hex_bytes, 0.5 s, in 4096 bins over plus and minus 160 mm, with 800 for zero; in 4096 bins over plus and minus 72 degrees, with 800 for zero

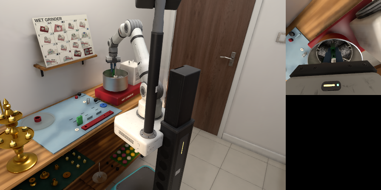R -206 610 1598, 0 100 0, 90 0 43, 12. Base. Camera 1611, 3 46 89, 100 -6 0

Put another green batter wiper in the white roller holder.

8067FF953800800800FF6800800800
